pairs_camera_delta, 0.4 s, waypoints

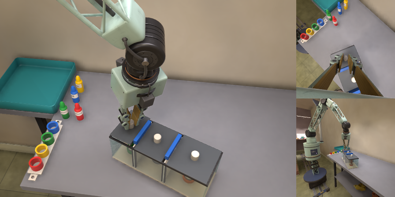R -55 68 885, -14 54 83, 86 -34 37, 22. Base. Camera 1653, 0 -69 -72

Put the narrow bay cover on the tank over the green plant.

position x=+1 y=+3 z=+5 rotation rx=+0.1 ry=+0.3 rz=-0.2 grip=-9 | base forward=+0 left=+0 turn_left=+0.0
